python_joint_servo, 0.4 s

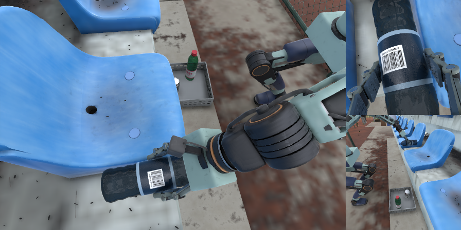R joints -51 60 -33 67 9 30 -152, 721 342 603, 59 -3 -80, 6 -100 8, 73. Torso joints 31. Camera 712 409 1049, -10 -44 -89, -99 16 3
arm.servo_j([-0.892, 1.040, -0.583, 1.162, 0.157, 0.522, -2.644])
arm.gripper.move(0.073)
torso.move(0.031)

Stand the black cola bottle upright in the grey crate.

arm.servo_j([-0.930, 0.981, -0.605, 1.256, 0.149, 0.506, -2.657])
arm.gripper.move(0.070)
